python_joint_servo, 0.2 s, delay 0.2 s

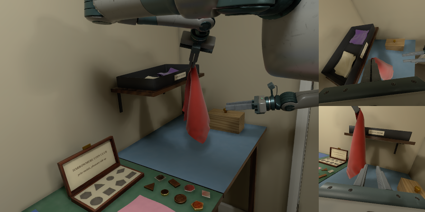R joints -6 45 -32 110 0 4 33, 537 -190 226, 77 63 -13, 63 -78 -1, 32. L joints 93 25 -101 132 39 -80 71, 581 -13 452, 67 -28 -69, -60 -76 -27, 2. Torso joints 935. Base. Camera -258 605 589, 85 -44 -30, -48 -87 -8
right.servo_j([-0.107, 0.786, -0.550, 1.915, 0.004, 0.076, 0.579])
right.gripper.move(0.032)
left.servo_j([1.625, 0.428, -1.758, 2.300, 0.673, -1.393, 1.242])
left.gripper.move(0.002)
torso.move(0.935)
base.move(0.000, 0.000, 0.000)

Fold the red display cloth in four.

right.servo_j([-0.107, 0.789, -0.550, 1.921, 0.006, 0.071, 0.581])
left.servo_j([1.729, 0.409, -1.805, 2.248, 0.851, -1.311, 0.970])
left.gripper.move(0.000)
torso.move(0.933)
